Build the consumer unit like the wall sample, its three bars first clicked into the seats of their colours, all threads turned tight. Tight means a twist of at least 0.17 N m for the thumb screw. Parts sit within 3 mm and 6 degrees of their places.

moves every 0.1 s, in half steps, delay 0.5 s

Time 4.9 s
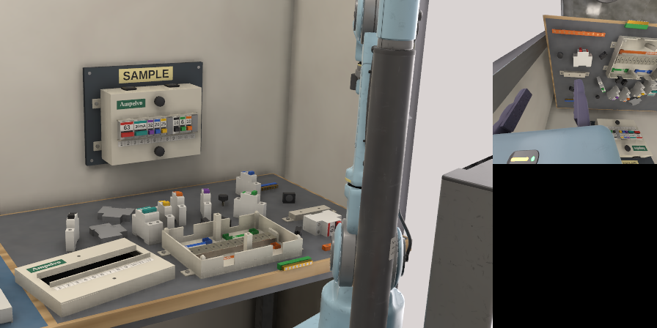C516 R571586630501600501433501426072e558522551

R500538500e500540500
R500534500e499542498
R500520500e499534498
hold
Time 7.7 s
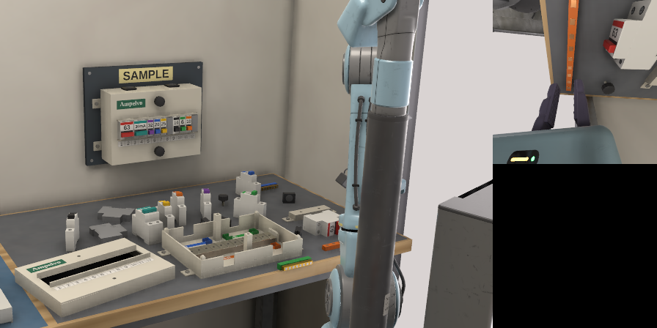C516 R577639631500600500431500572024e557544565

hold
hold
R498514501
R496526500
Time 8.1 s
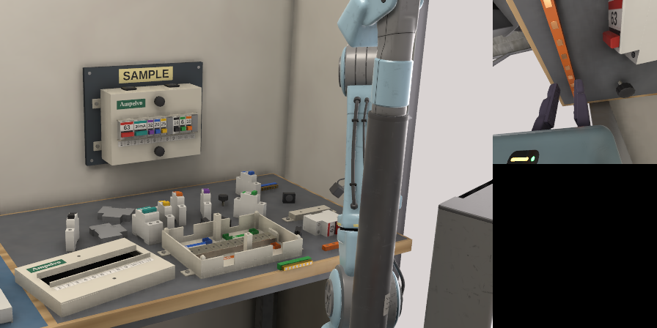C516 R577645631500600500447500585024e556545568

R496526500
R499518498500500500484
R501510497
R502504496
hold
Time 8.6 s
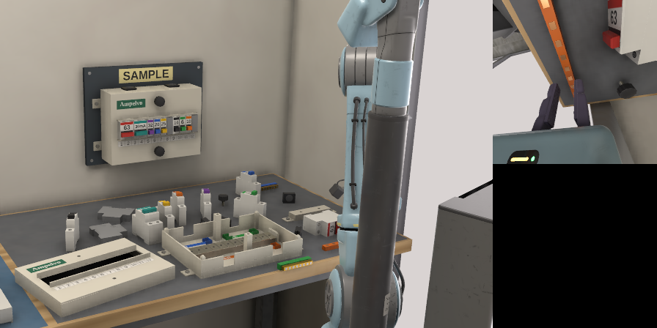C516 R577647631500600500448500585024e556546570

hold
hold
hold
hold
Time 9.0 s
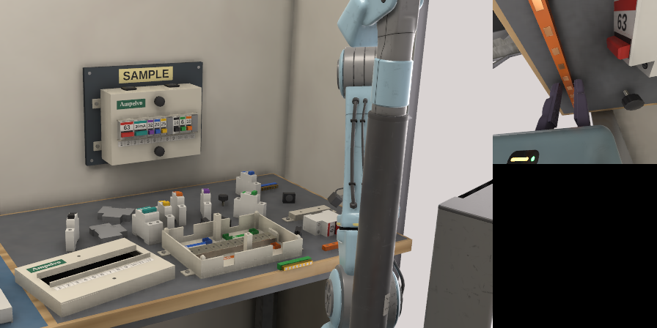C516 R577651630500600500448500585012e556547571

R500492500
R500480500
R498458501
R493438500501500502500
R477424493505500504500
R456420485509500507500
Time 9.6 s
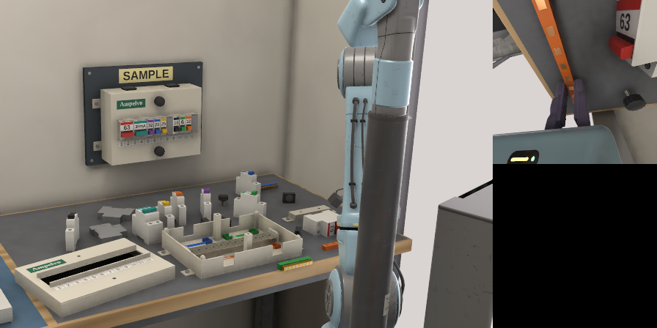C516 R577651630500600500448500585011e556547571

R430432472511500507500
R411456465511500507500
R402476461511500507500
R398488459511500507500
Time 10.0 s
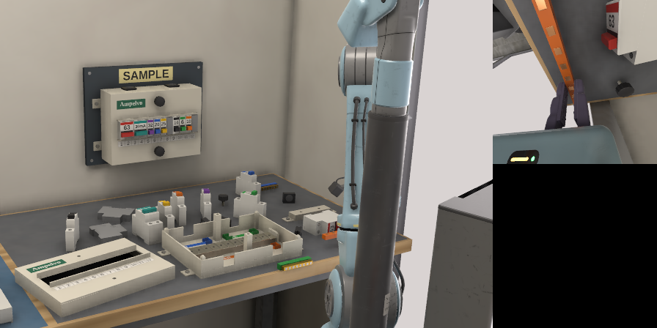C516 R576640630499600501448499585011e556543563

R399496460511500507500
R397500461512498509500
R399502460512498509500
R397506457511500507500
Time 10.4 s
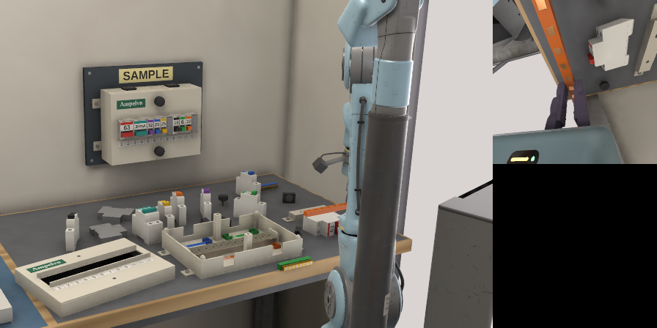C516 R560628624495599510448489585011e554539545

R398514459511500507500
R406528463511500507500
R420548469511500507500
R442562477510500508500
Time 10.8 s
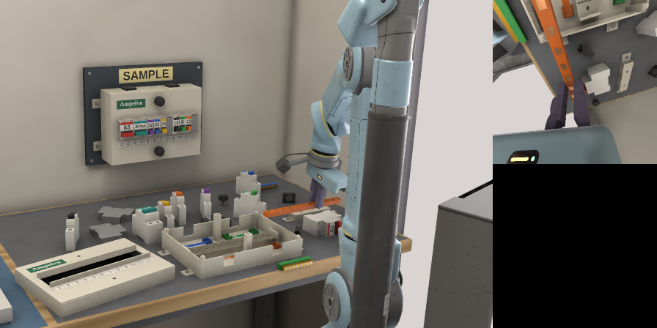C516 R537627616489598519449478583011e555538535

R467560487506500506500
R486548497504500502500
R497528499
R500510500501500502500
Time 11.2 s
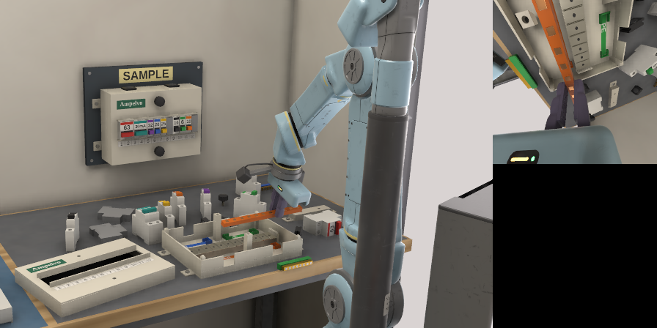C516 R518630608485595527450469581011e554537532

hold
hold
R501508497500498500500
R500516496502496499500
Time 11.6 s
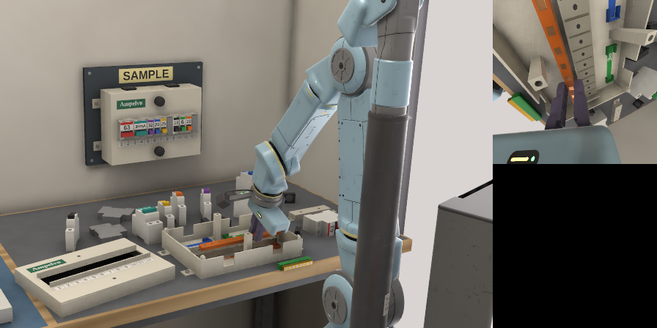C516 R509642605481593532451463579011e549538539

R497518499
R497514502
R498510504
R499508503
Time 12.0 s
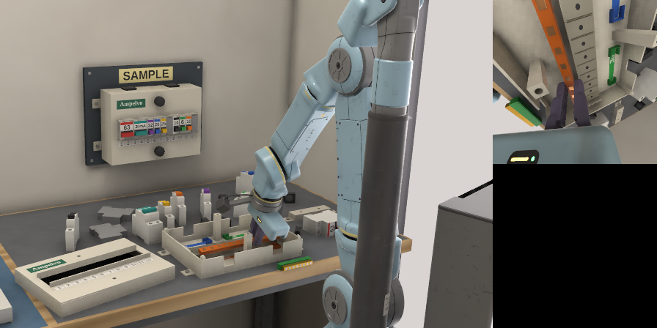C516 R509644605480593532452462579011e549538540

hold
hold
hold
R500500500500500500510
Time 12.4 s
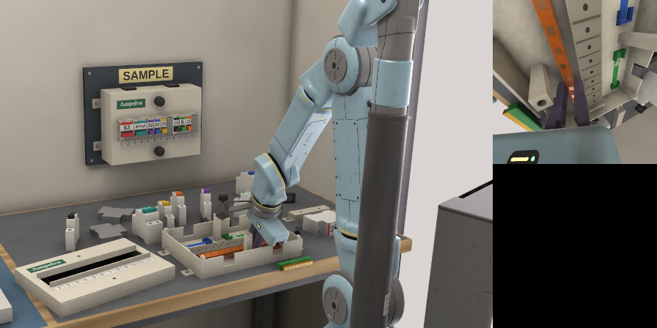C516 R508647605480592533450462578011e547539543

R502498499500500500506
hold
hold
hold
